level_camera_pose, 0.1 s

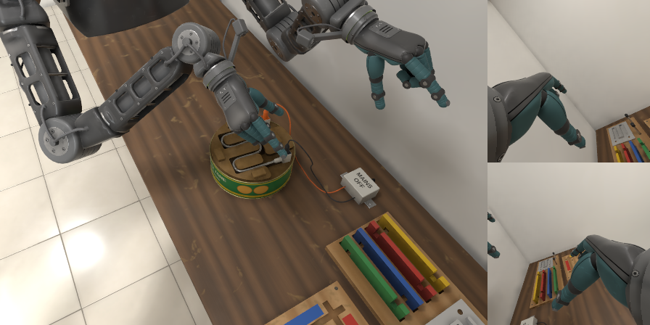R 81 505 466, 77 64 -7, -2 -8 -100, 71, tips 15 -12 123, 15 104 124, 6 44 74, -10 40 66. L 280 401 441, 45 76 -46, -46 64 62, 71, tips 15 12 123, 16 -106 123, 7 -43 74, -10 -40 66. Base. Camera 826, 2 79 61, 100 -3 0
R520626366577564493498492400071t500500500i500500500m500500500r500500500 L570600360545576454454564562071t500500500i500500500m500500500r500500500 B500500500

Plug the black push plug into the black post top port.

done
